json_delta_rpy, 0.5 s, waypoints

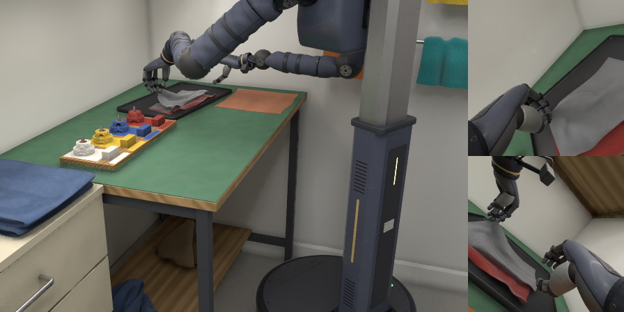R 664 18 87, 60 25 -76, 64 41 65, 33, tips 15 23 125, 21 70 125, 4 71 126, -12 71 122, -27 73 109. L 676 241 73, 8 3 -100, -96 -26 -9, 0, tips 15 -43 122, 21 -57 125, 4 -55 124, -13 -53 122, -28 -54 109. Base. Camera -973 1229 596, 72 -58 -38, -63 -78 0

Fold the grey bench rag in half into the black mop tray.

{"right": {"position": {"x": -0.1, "y": -0.1, "z": 0.1}, "thumb": {"thumb_x": 0.1, "thumb_y": -0.2, "thumb_z": 0.0}, "index": {"index_x": 0.0, "index_y": 0.1, "index_z": 0.0}, "middle": {"middle_x": 0.0, "middle_y": -0.1, "middle_z": 0.0}, "ring": {"ring_x": 0.0, "ring_y": 0.1, "ring_z": 0.0}, "little": {"little_x": 0.1, "little_y": 0.2, "little_z": 0.0}}, "left": {"position": {"x": -7.9, "y": -6.5, "z": 8.7}, "rotation": {"roll": 0.4, "pitch": -2.1, "yaw": 0.0}, "thumb": {"thumb_x": 0.7, "thumb_y": -7.2, "thumb_z": -2.7}, "index": {"index_x": -0.8, "index_y": 5.9, "index_z": -2.0}, "middle": {"middle_x": 0.1, "middle_y": 1.3, "middle_z": -0.6}, "ring": {"ring_x": 0.0, "ring_y": 0.1, "ring_z": 0.0}, "little": {"little_x": 0.9, "little_y": -0.3, "little_z": 0.0}}}
